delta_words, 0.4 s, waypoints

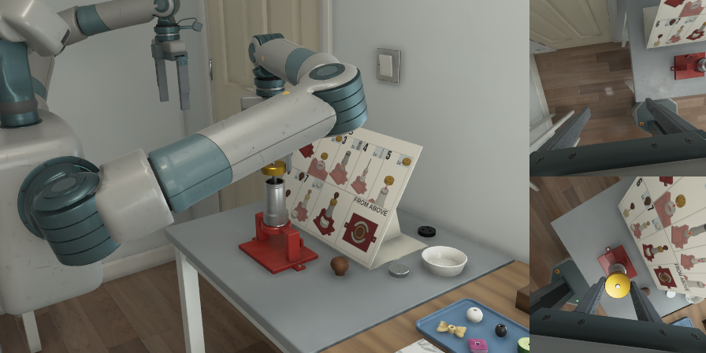R 3 422 1215, 1 100 0, 100 -1 -7, 57. L -265 331 1525, 0 100 0, 54 0 -84, 128. Base. Camera 651, -1 35 94, 100 4 0

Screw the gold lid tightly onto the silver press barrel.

R down 27 close 10 L right 0 B500500500
